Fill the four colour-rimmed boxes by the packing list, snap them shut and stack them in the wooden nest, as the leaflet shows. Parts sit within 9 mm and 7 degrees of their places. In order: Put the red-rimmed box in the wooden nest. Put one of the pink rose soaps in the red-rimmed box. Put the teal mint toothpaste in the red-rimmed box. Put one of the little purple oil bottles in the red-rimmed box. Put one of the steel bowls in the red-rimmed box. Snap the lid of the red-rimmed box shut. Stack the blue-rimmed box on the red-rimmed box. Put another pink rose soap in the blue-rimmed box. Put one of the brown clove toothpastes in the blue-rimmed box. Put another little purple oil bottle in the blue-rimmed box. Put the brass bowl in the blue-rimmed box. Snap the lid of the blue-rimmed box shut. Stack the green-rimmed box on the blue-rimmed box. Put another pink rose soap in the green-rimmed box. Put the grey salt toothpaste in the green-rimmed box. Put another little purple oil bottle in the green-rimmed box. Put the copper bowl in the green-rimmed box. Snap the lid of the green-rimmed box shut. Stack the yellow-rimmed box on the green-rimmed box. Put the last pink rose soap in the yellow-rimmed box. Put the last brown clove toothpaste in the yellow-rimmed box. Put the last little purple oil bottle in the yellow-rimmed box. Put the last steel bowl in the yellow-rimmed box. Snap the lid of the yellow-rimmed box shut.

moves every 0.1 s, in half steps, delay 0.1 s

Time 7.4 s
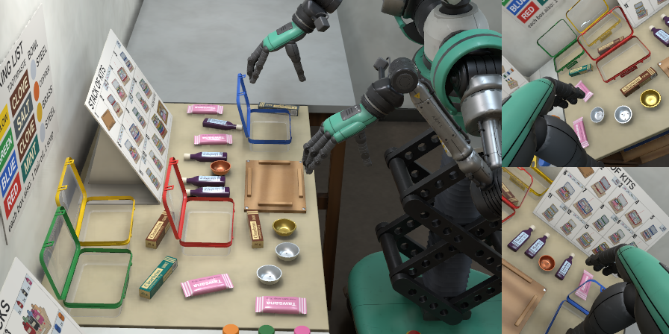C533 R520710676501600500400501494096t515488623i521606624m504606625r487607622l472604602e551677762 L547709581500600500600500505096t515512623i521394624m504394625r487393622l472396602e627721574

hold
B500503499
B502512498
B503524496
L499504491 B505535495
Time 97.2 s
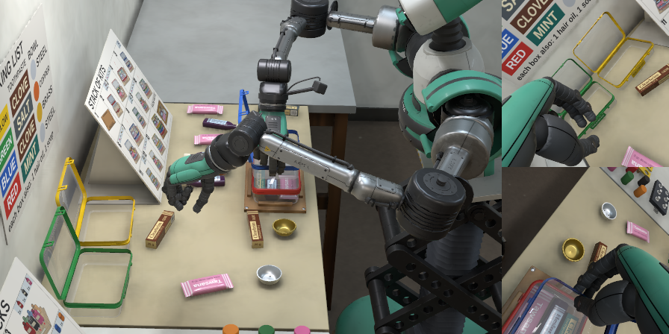C533 R519743627499598522497522403000t515540624i523553625m506553624r490542556l478542551e540688721 L474718560492600503593509465017t515469624i524438626m506438625r490460566l479461559e578691521

R502522500
R500518500
R500512500
R502506500
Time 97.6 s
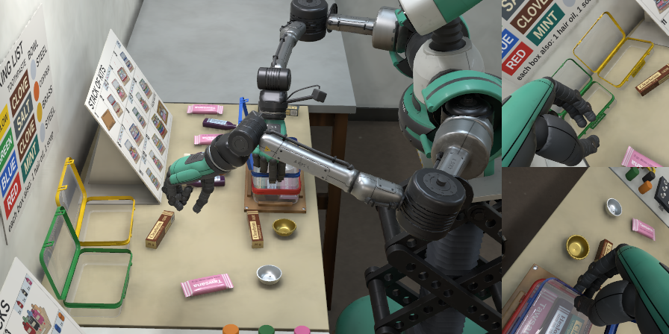C533 R519747627500597522497522403000t515540624i523553625m506553624r490542556l478542551e539690721 L474718560492600503593509465017t515469624i524438626m506438625r490460566l479461559e578692521

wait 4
R500500500t501509497i500495498m500496498
Rt500501500i500499500m500499500
Rt500499500i500501500m500501500
Rt500499500i500502500m500502500
Rt500499500i500503500m500503500
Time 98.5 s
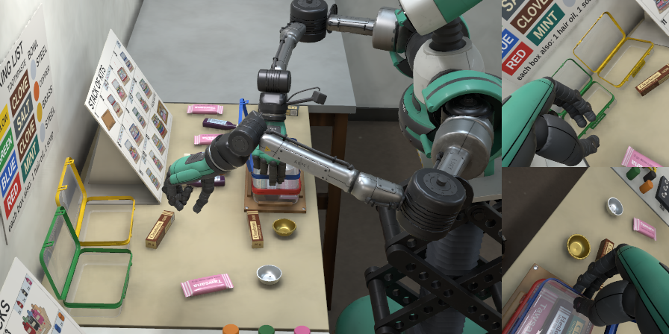C533 R520748627499598522497522403001t515538624i523554626m506554625r490542556l478542551e539690721 L474718560492600503593509465017t515469624i524438626m506438625r490460566l479461559e578691521

Rt500498500i500503500m500503500
Rt500495500i500506500m500505500r500500503l501498502
Rm500505500r500499504l500499503
Ri500504500r500497505l501498505
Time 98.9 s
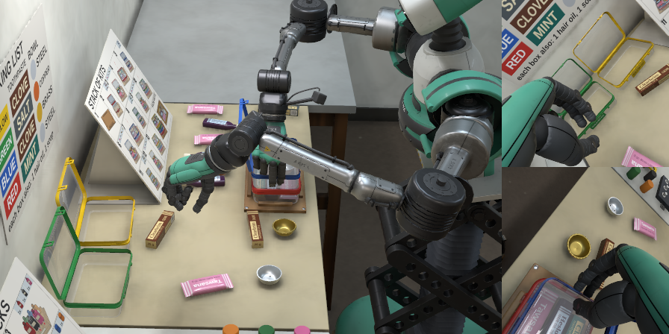C533 R520748627499597522497522403008t514535624i523558625m506558625r490542557l478542551e539690721 L474718560492600503593509465017t515469624i524438626m506438625r490460566l479461559e578692521

Rm500502501r500499505l500499504
R500484500r500500504e500486500 L502502500500492498500t500501500i500499500m500499500
R500460500r500501503l500500502e500476500 L502508500500480498500
R500432500498504500500r500500502e502470502 L504516502500468498500t500502500i500498500m500498500
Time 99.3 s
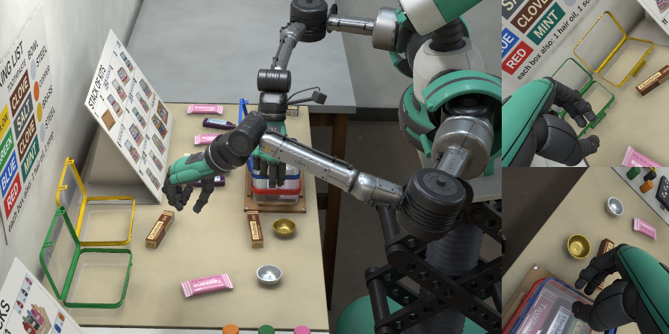C533 R520747627500597522497522403015t514532624i523562625m506562625r490540563l478540557e539689721 L474718560492600503594508467017t515469624i524437626m506437625r490460566l479461559e578692521

R500410500496514500500r500500502l500500502e506460508 L506522502500458498500
R498398506494524500500e510454514 L508524502500452498500t500502500i500497500m500497500
R496396516494526500500e514458522 L508526500498450498500
R486406534494526500500e520462534 L506526502498450498500t500503500i500497500m500497500
